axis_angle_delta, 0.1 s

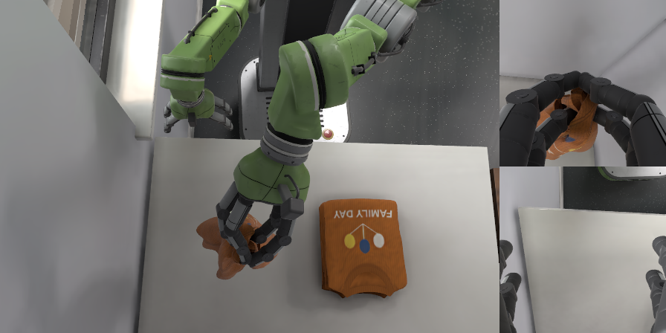R 330 -320 199, 0 0 -100, 0 100 0, 126, tips 18 -74 147, 18 74 147, -18 74 147, -18 -74 147. L 659 -219 580, 69 -33 -64, -14 -93 33, 0, tips 18 2 146, 18 -7 148, -18 -5 147, -18 13 146. Base. Camera 705 -216 1203, -25 1 -97, 5 100 0

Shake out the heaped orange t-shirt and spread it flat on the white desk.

right position: 0.0 0.0 0.0; rotation: -0.68 -0.73 -0.02 0.1
left position: 0.0 0.0 0.0; gripper: 0.0; thumb: 0.1 -2.3 -1.4; index: 0.0 3.6 -2.4; middle: 0.0 3.3 -2.2; ring: 0.0 -3.3 -1.9
